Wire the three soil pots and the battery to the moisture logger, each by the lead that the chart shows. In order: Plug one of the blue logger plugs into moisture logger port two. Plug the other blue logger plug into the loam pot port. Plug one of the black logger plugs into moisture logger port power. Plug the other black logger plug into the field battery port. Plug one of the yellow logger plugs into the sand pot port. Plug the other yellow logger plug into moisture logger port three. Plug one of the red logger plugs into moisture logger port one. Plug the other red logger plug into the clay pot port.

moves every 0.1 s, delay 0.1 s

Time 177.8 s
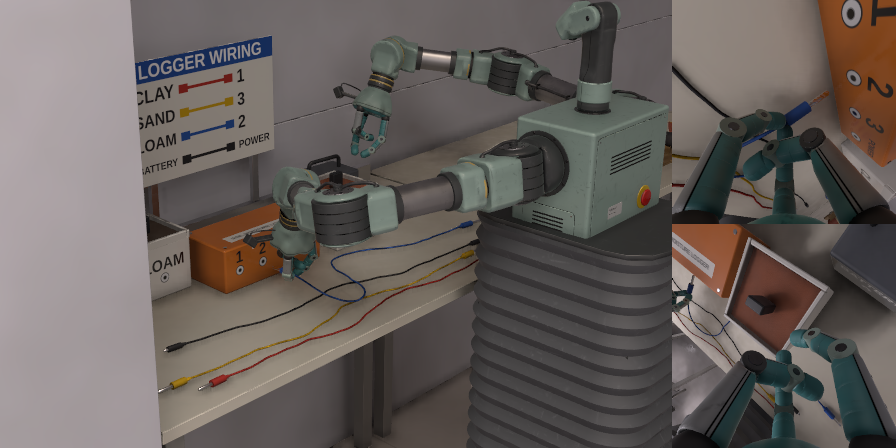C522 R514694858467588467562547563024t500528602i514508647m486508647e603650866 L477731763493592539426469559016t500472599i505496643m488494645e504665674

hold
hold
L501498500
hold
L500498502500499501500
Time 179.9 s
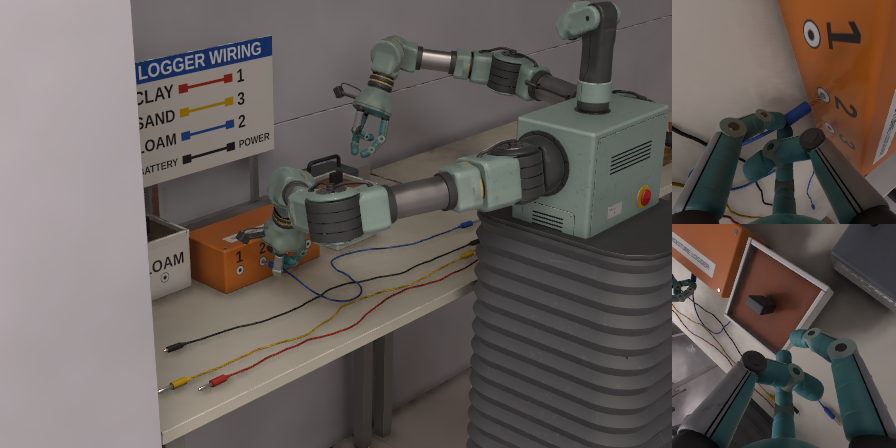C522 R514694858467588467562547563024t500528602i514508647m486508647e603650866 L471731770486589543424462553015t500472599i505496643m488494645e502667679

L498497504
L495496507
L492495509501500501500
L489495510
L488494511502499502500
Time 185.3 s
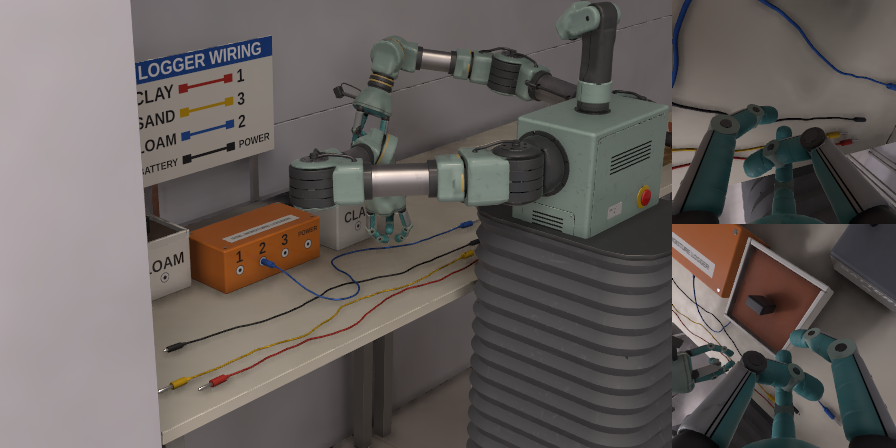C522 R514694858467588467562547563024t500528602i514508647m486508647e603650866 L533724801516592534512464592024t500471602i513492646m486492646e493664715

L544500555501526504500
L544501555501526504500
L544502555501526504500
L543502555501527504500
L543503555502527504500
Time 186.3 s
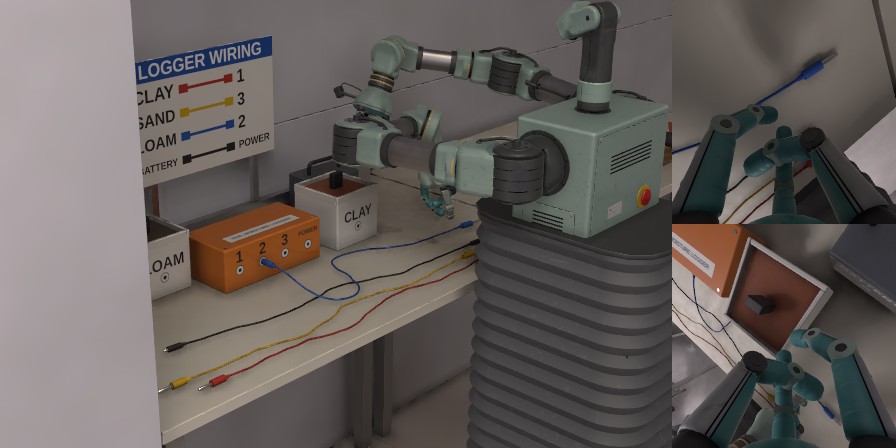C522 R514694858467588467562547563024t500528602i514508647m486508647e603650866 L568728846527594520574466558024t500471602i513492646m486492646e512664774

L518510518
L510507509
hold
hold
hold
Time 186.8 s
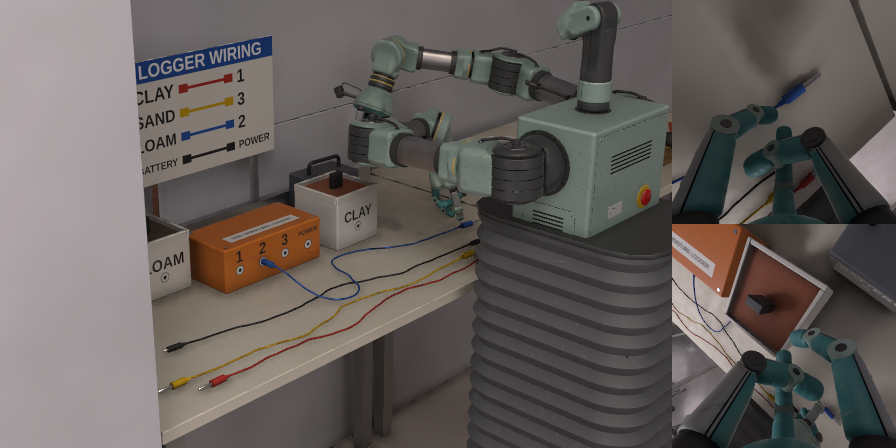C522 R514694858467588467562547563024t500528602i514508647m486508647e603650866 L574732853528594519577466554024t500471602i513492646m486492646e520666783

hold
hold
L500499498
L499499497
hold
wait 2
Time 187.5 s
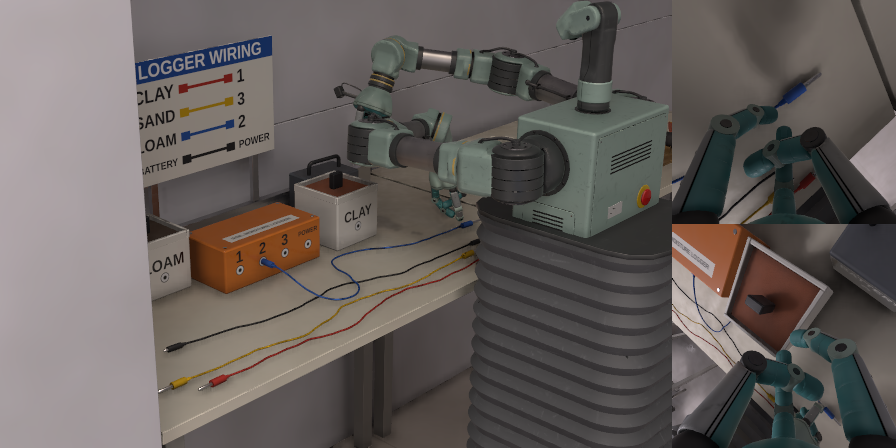C522 R514694858467588467562547563024t500528602i514508647m486508647e603650866 L573732853528594520577466554024t500471602i513492646m486492646e519667782

hold
hold
L504502503500499500500
L508505506500498500500
L510511508500497500500
L509515506
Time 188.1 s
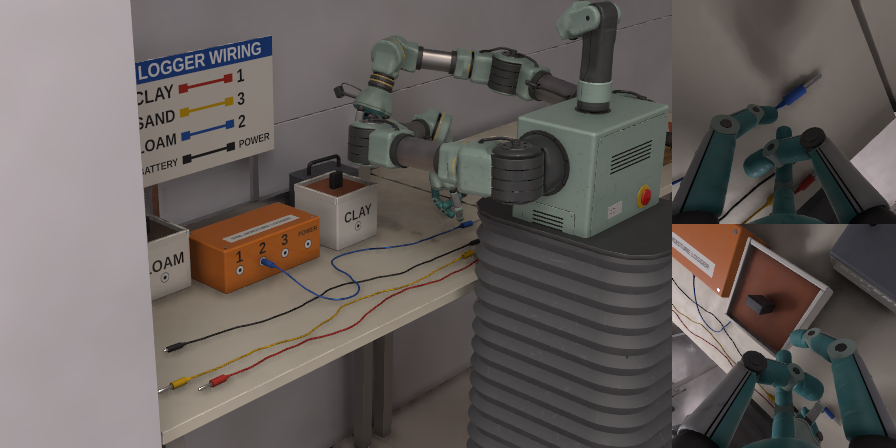C522 R514694858467588467562547563024t500528602i514508647m486508647e603650866 L574733854528594520577466555024t500471602i513492646m486492646e520667783

L505517503500498500500
L503516501
L501512499
L501509499
hold
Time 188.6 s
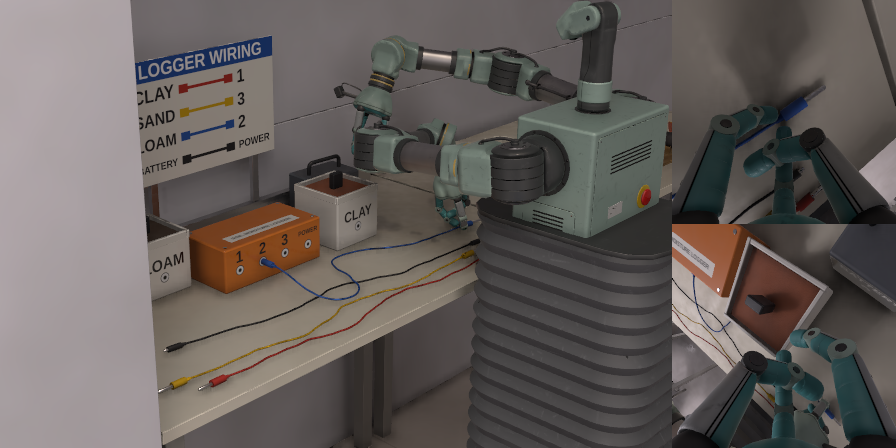C522 R514694858467588467562547563024t500528602i514508647m486508647e603650866 L576739856527594520575466557024t500471602i513492646m486492646e523672785

Li500500501m500499501
Li501500502
Lm499496502
Li502498503m499495503
Li503496503m498494503
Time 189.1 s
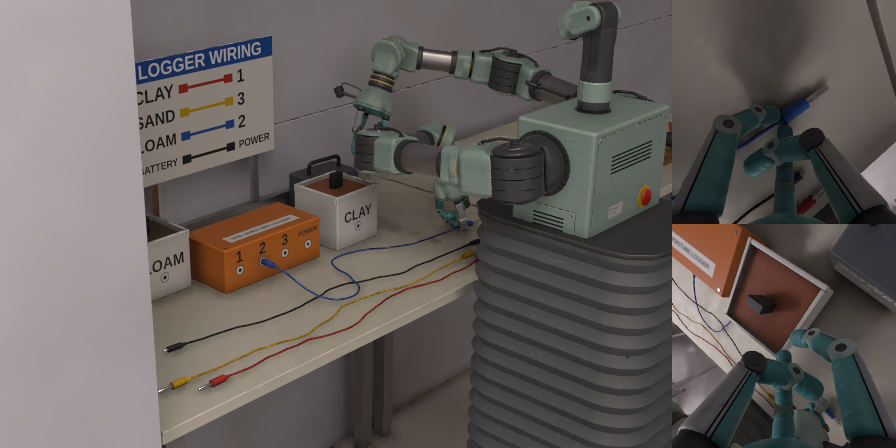C522 R514694858467588467562547563024t500528602i514508647m486508647e603650866 L576740855527594520575466557022t500471602i512494646m487494646e523672785

L501503499i505495503m498493503
hold
hold
hold
Lt500501498i490506496m510506496
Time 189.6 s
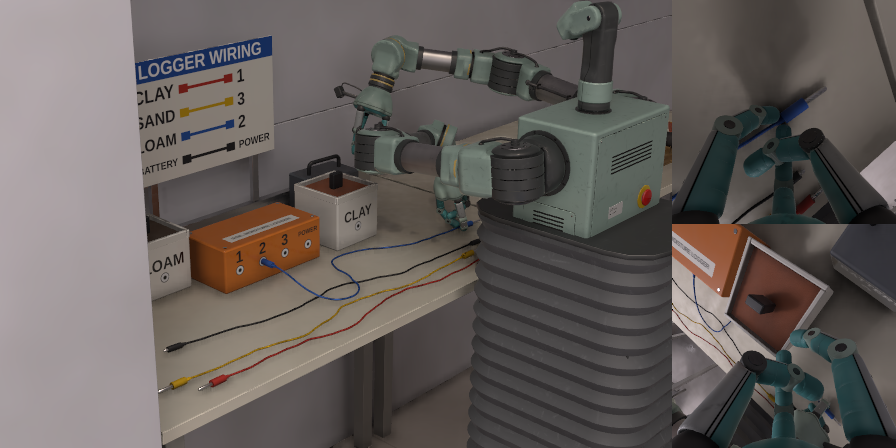C522 R514694858467588467562547563024t500528602i514508647m486508647e603650866 L577739856527594521575466556022t500471602i512493647m488492647e523672785

Li487508492m513508492
Li488507493m511507493
Li493501496m507501496
Li493498498m506499498
Lt500500501i494498498
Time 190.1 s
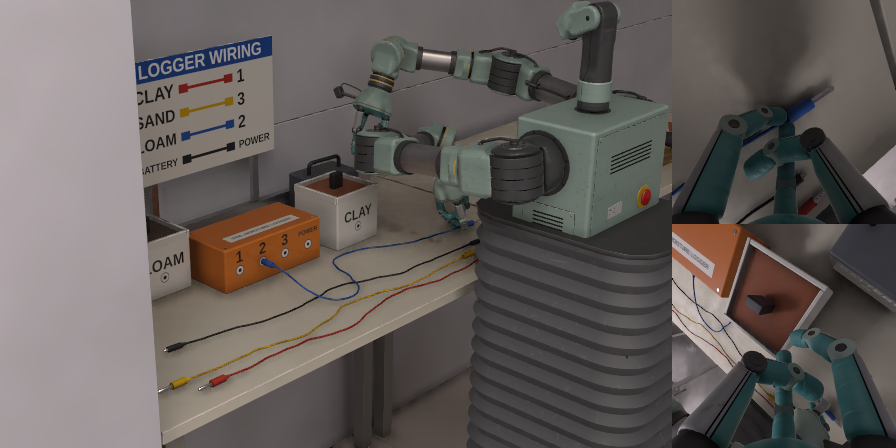C522 R514694858467588467562547563024t500528602i514508647m486508647e603650866 L576741856527594520575466557014t500472600i509499644m492499644e523673785

hold
hold
hold
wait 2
L497496496
L494492493
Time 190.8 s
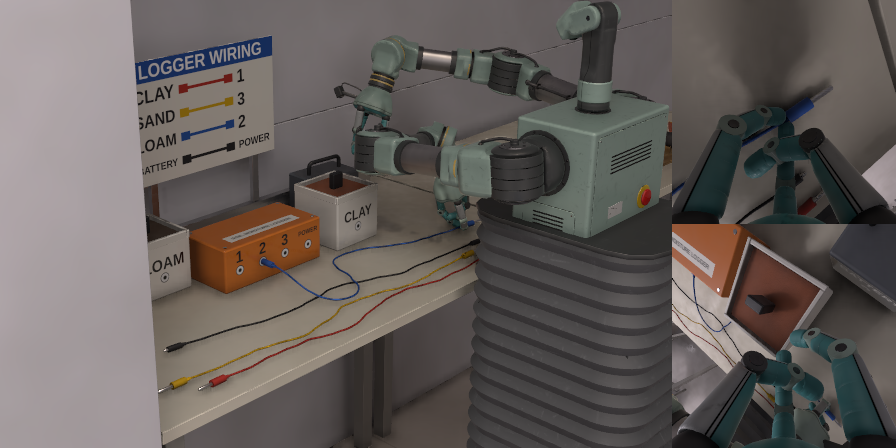C522 R514694858467588467562547563024t500528602i514508647m486508647e603650866 L577741856527594520575466557014t500472601i509498644m492498644e523672785

L490486490
L488481487t500500499i493500497m507501497
L481478479i491502496m508503496
L473476470t500500501i490504495m509504495
L464476461i490505494m510505494
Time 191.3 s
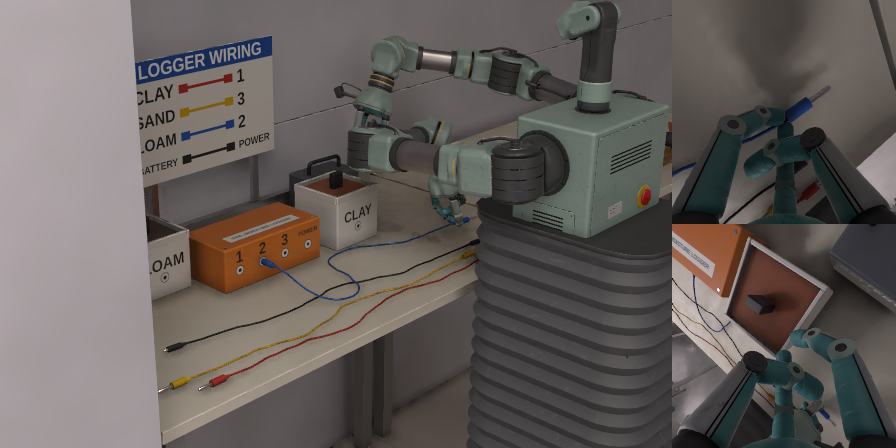C522 R514694858467588467562547563024t500528602i514508647m486508647e603650866 L572736852527594520575466557015t500472600i509498645m492497645e519669781

L459477454i490504494
L456480450t500500498i489503494m511503494
L456483448
L455486448
L456488448
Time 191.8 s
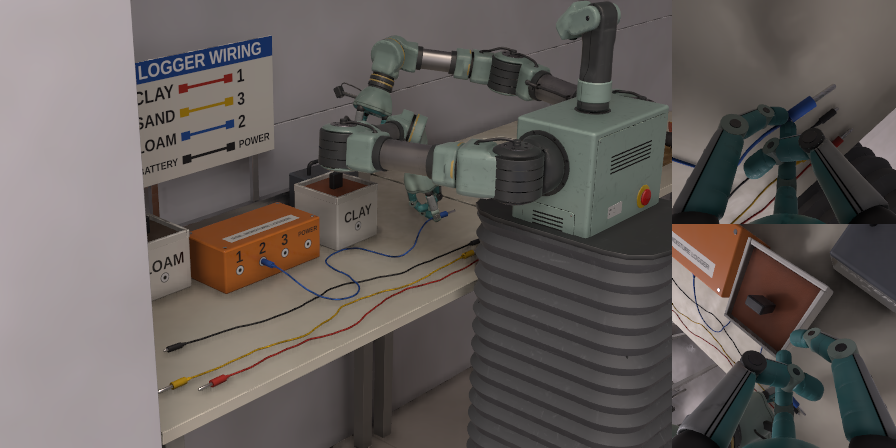C522 R514694858467588467562547563024t500528602i514508647m486508647e603650866 L556727834527594521575466557014t500472600i508501644m492501644e504662762

L455491447
L456492447
L456493447500497500500
L456494447500494500500
L456495447500490500500
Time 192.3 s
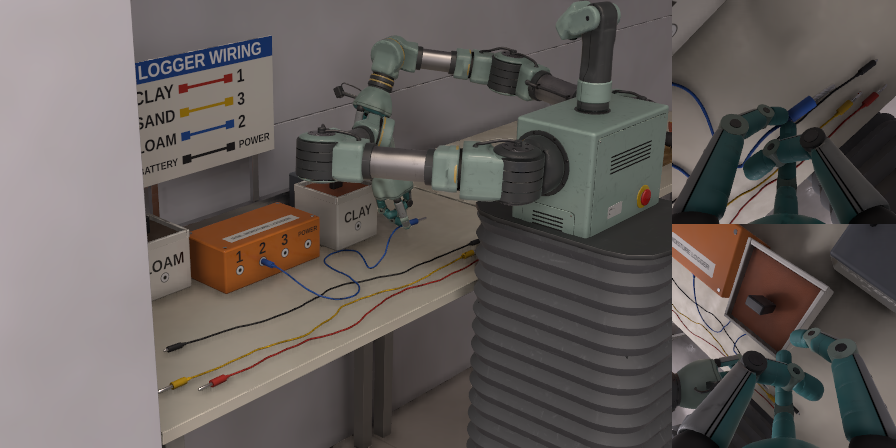C522 R514694858467588467562547563024t500528602i514508647m486508647e603650866 L537723812527594521575466557014t500472600i508501644m492501644e494659735

L456495447499485500500
L456496447499479500500
L456496447499474500500
L456497448500471500500
L456497448500470500500
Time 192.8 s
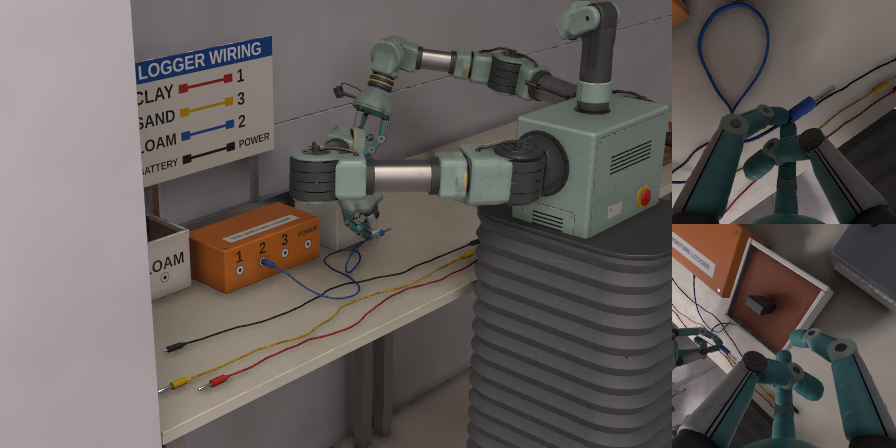C522 R514694858467588467562547563024t500528602i514508647m486508647e603650866 L518722790522594527559466573014t500472600i508501644m492501644e493659705

L456498448500470500500
L456498448500470500500
L456499448500470500500
L456499449500470500500
L455499449500469500500
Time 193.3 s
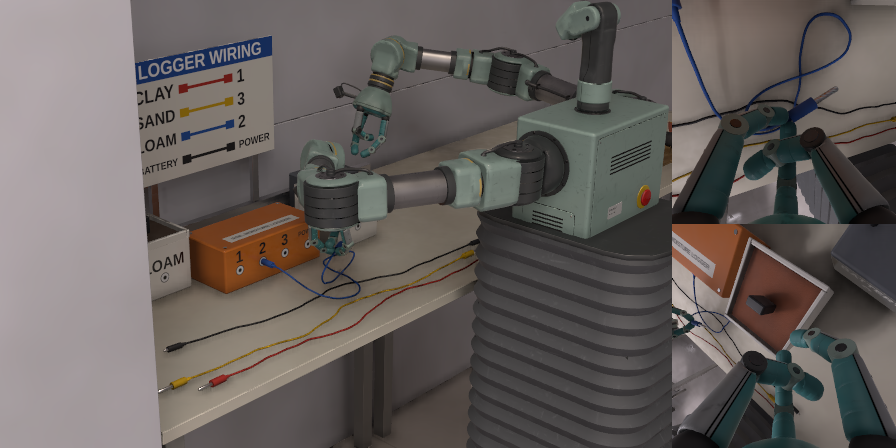C522 R514694858467588467562547563024t500528602i514508647m486508647e603650866 L498722769509594534523465591014t500472600i508501644m492501644e501661679

L455499449500469500500
L455499450500469500500
L454499450500470500500
L453499451499470501500
L452500453499470501500
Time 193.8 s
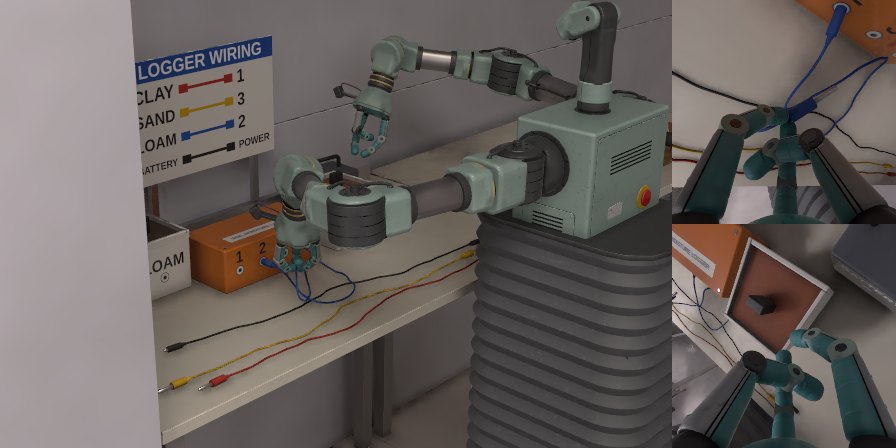C522 R514694858467588467562547563024t500528602i514508647m486508647e603650866 L479722748494593535482464592014t500472600i508501644m492501644e511662663

L449502461499473501500
L444504473500477501500
L440507490500482500500e480499525
L438510505500484500500e471499538
L438513518500485501500e466499550
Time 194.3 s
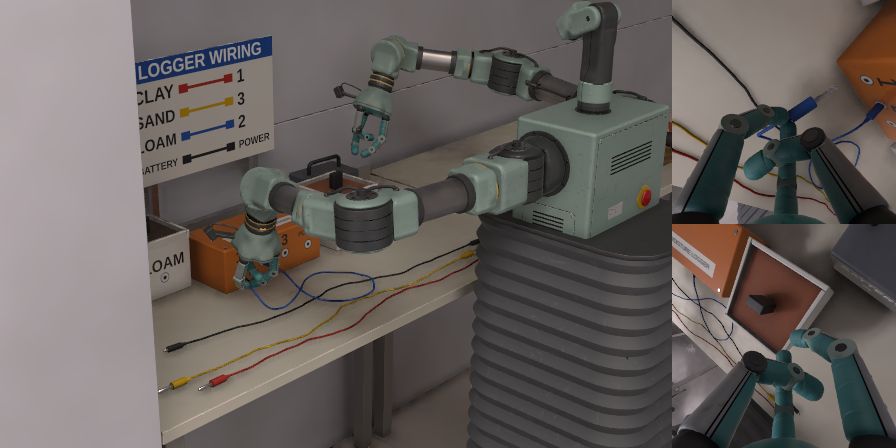C522 R514694858467588467562547563024t500528602i514508647m486508647e603650866 L456724733482594530450465579014t500472600i508501644m492501644e512662661

L440514525500485501500
L449513527499486501500
L458510526500488501500
L471508522
L481505516500496502500
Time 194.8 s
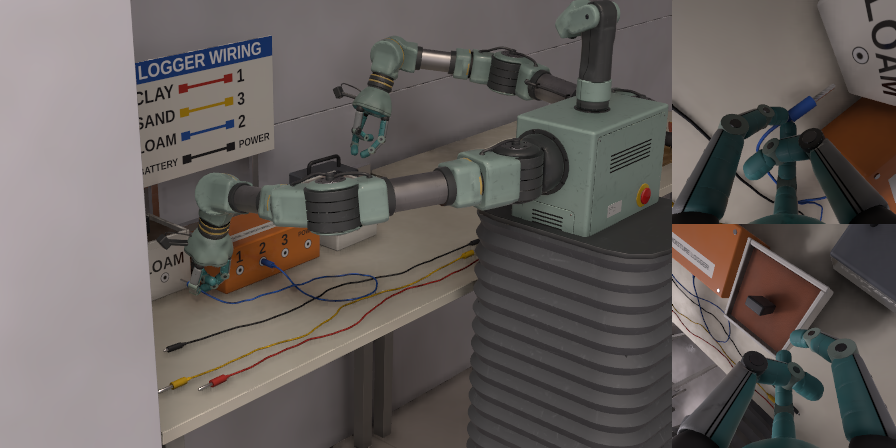C522 R514695858467588467562547563024t500528602i514508647m486508647e603650866 L432730741477594526435465567014t500472600i508501644m492501644e500663681

L491502510
hold
hold
L502498500
hold
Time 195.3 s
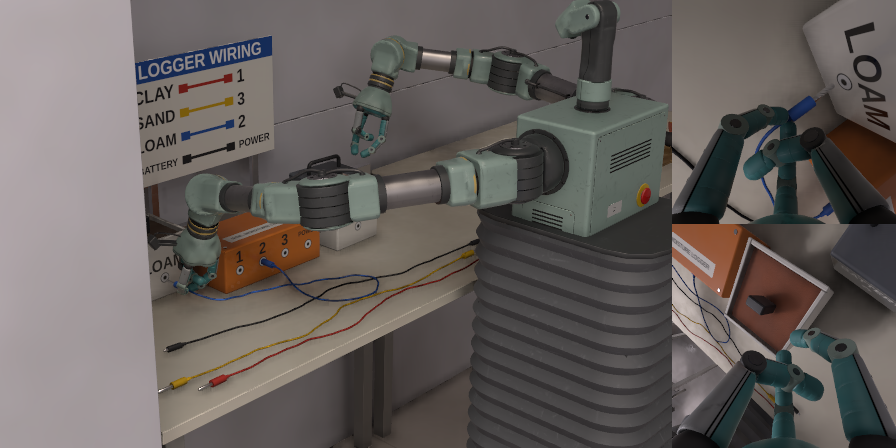C522 R514694858467588467562547563024t500528602i514508647m486508647e603650866 L426732745475593525433464565014t500472600i508501644m492501644e497664689

hold
hold
hold
L503497501
hold
hold
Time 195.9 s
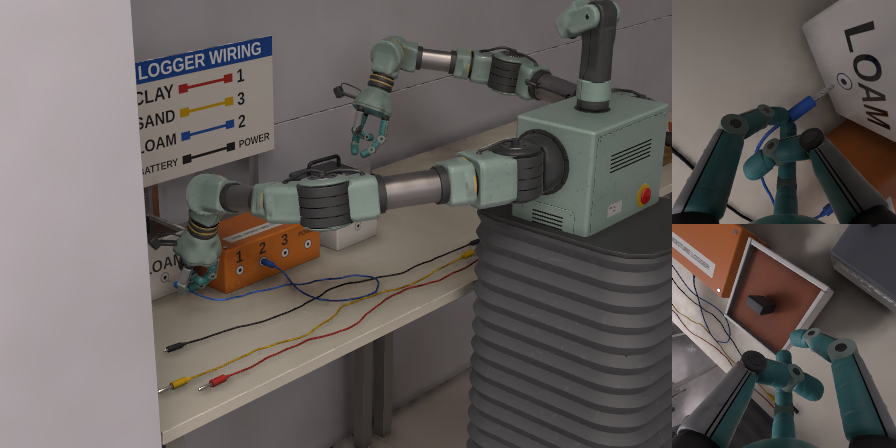C522 R514694858467588467562547563024t500528602i514508647m486508647e603650866 L426732746475593525433464565014t500472600i508501644m492501644e498664688

hold
hold
L501498502
L500499505501500501500
L499499506
L499499506
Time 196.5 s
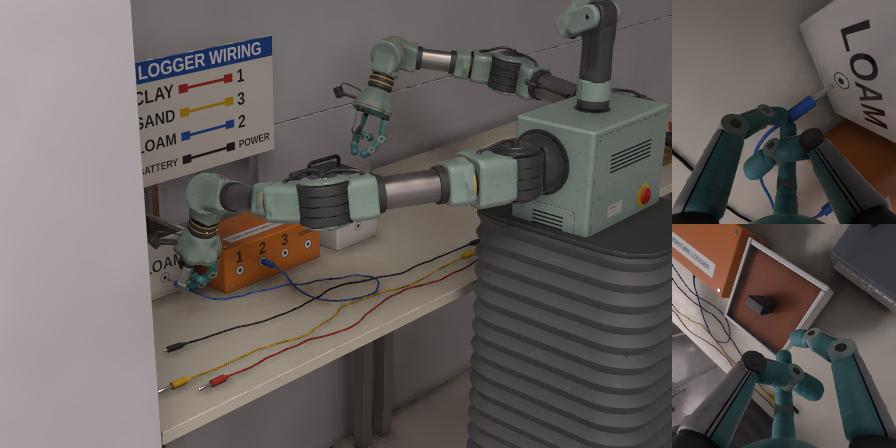C522 R514694858467588467562547563024t500528602i514508647m486508647e603650866 L426732747474593525433464565013t500472600i508501644m492501644e497664689

L498498505
L497498506
L496498506
L497498506
hold
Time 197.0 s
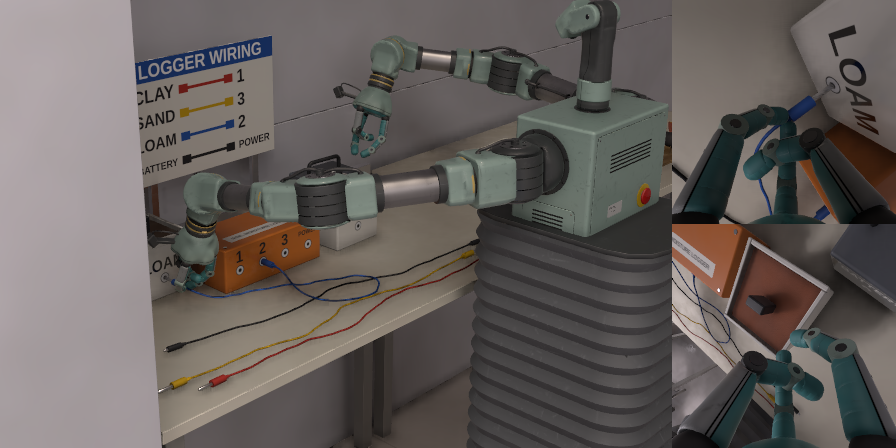C522 R514694858467588467562547563024t500528602i514508647m486508647e603650866 L424732749474593526433463565014t500472600i508501644m492501644e496664692

L500497502
hold
hold
hold
hold
L500498501
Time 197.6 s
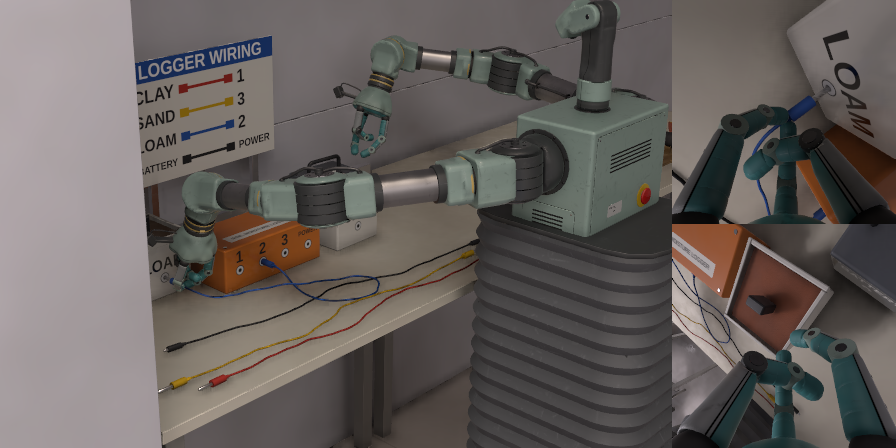C522 R514694858467588467562547563024t500528602i514508647m486508647e603650866 L424732750474593526433463565014t500472600i508501644m492501644e496664693

L498497503
L496496506
L494496508501500501500
L492495510502500502500
L491494512503500503500
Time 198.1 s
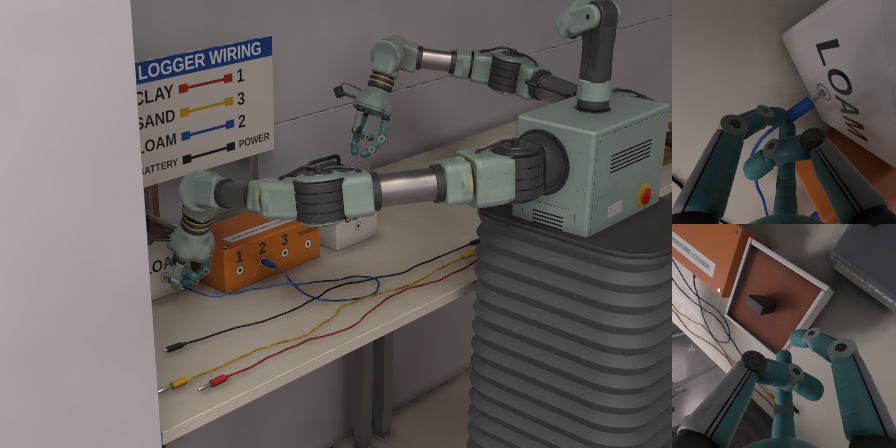C522 R514694858467588467562547563024t500528602i514508647m486508647e603650866 L422731751474593526433463564013t500472600i508499644m492499644e495665695

L491495512503500503500
L491495512503500503500
L490496514t500500501i490507493m510507493
L489497515t500500499m510510493
L491498514501501502500i490510493m509508494
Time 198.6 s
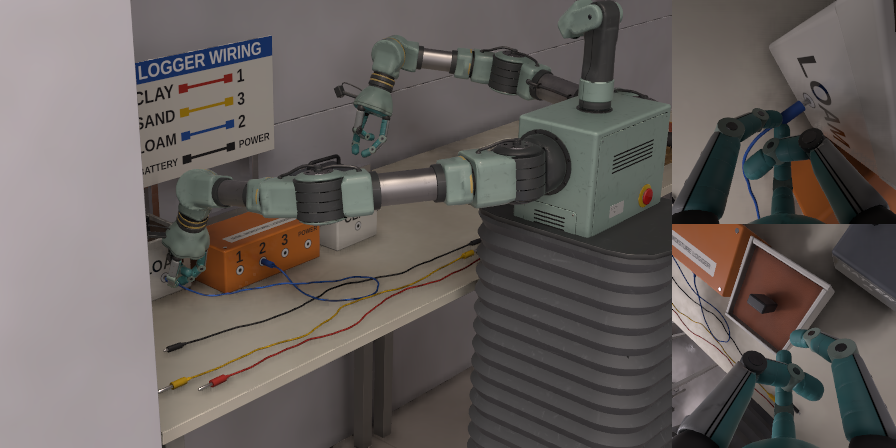C522 R514694857467588467562547563024t500528602i514508647m486508647e603650866 L419730754471591529434460563016t500472600i507493645m492493645e495665699

Li490509493m509507495
L500498504
L503499501t500500501i492508495
R501499500 L505501499
L505502499500500500500
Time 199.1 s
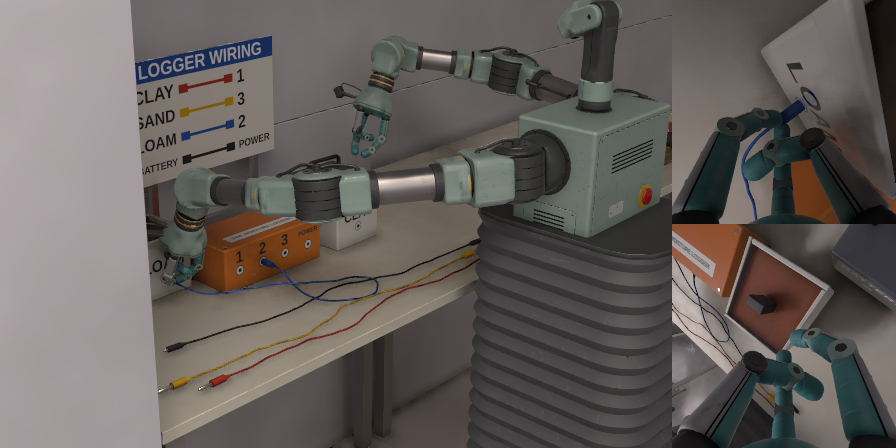C522 R514694858467588467562547563024t500528602i514508647m486508647e603650866 L418730755471591529434459563016t500472599i508494645m492493645e494666701

L505502499
Lt500499502
Lt500500501
Lt500500499
Lt500501498i491504496m508504496
Li491504495m508504495
Li506496500m494496500
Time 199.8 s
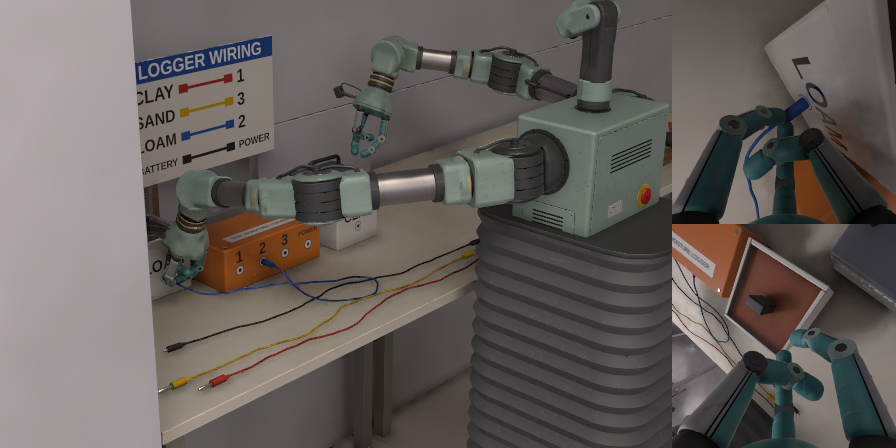C522 R514694858467588467562547563024t500528602i514508647m486508647e603650866 L419730754471591529434459563013t500472599i508498645m493498644e495666699

hold
Lt500500501i506495500m495495500
Lt500499501i506496499m494496500
Lt500499502i503497501m498498501
Lt500499502i500499502m499499502
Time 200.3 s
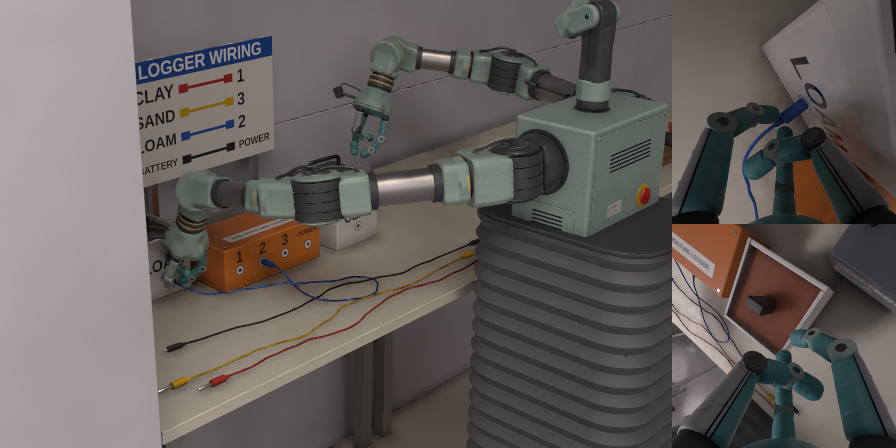C522 R514694858467588467562547563024t500528602i514508647m486508647e603650866 L418731755471591529434459563024t500472600i515493643m486493644e495666699

Lt500500501i497500502m501500502
Lt500501498i497500501
Li498500501m501500501
hold
hold
L504494498500498500500
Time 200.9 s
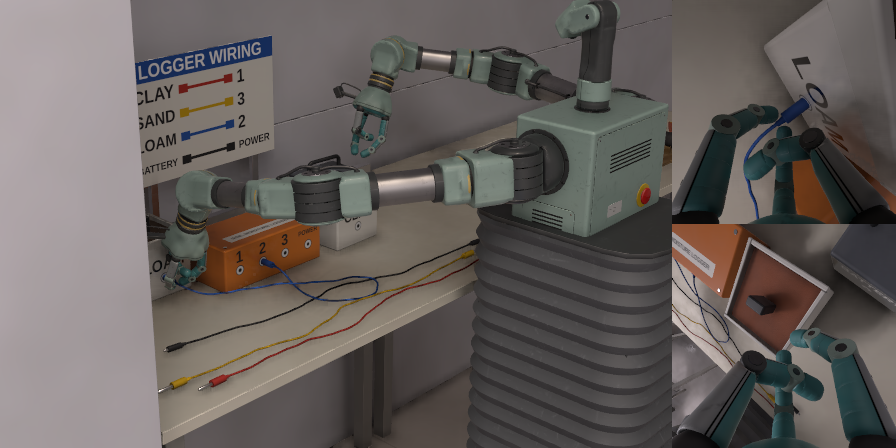C522 R514694858467588467562547563024t500528602i514508647m486508647e603650866 L418731755471591529434459563023t500473599i513492646m486492646e495666699

L507491495500497500500t500500501
L510486492500494500500t500499501
L512483489500492500500t500499502
L514480486500488500500t500499502
L515478482499484500500
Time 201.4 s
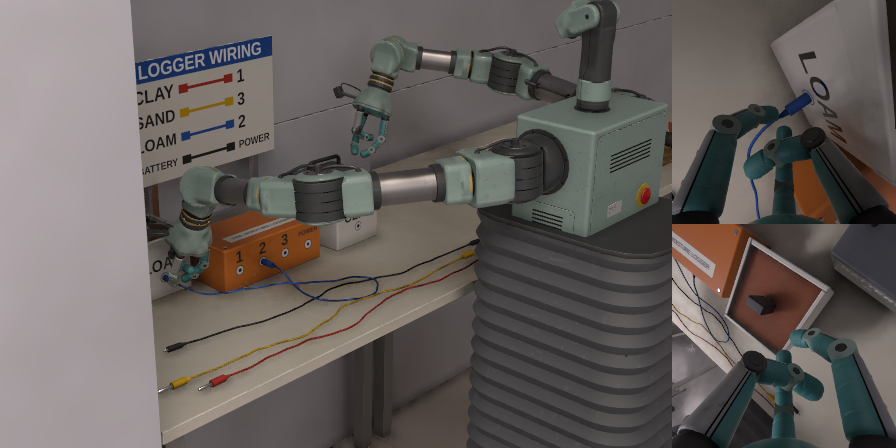C522 R514694858467588467562547563024t500528602i514508647m486508647e603650866 L420728752470591527431459560023t500472601i513493647m486492647e496664695

L516477474499478499500
L515478465499474499500
L508488458499471498500
L499498456499471499500
L491507461499473499500
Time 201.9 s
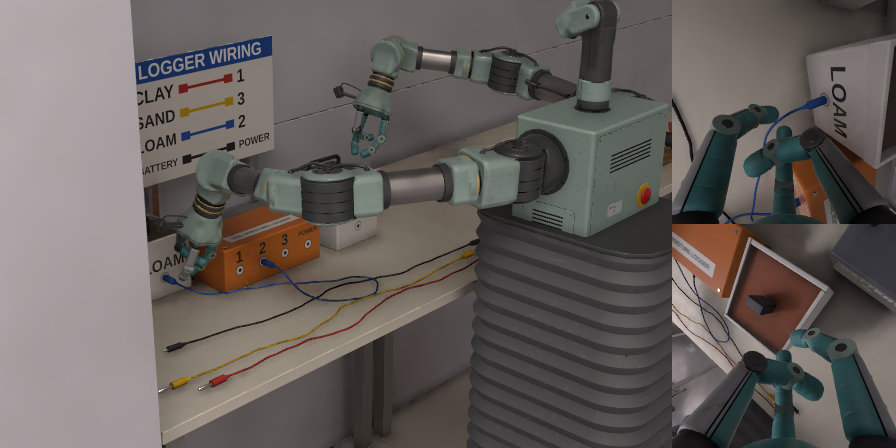C522 R514694858467588467562547563024t500528602i514508647m486508647e603650866 L426720741464592516416460536023t500471602i513493647m486492647e499660683

L487509468500477499500
Re497501497 L488508477500482499500e496500510
L491505484500487499500
L495501491
hold
